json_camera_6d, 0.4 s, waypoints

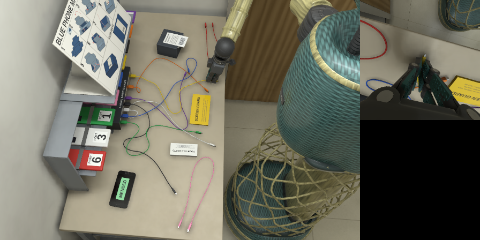R 158 -207 1742, -18 49 85, -12 85 -52, 6. Base. Camera 1396, 0 -52 -85
{"arm": {"position": [0.158, -0.207, 1.742], "rotation": [0.978, 0.189, 0.091, -0.116, 0.848, -0.517], "gripper": 0.006}, "base": [0.000, 0.000, 0.000]}

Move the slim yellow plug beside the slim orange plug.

{"arm": {"position": [0.158, -0.207, 1.742], "rotation": [0.978, 0.190, 0.091, -0.117, 0.848, -0.516], "gripper": 0.021}, "base": [0.000, 0.000, 0.001]}
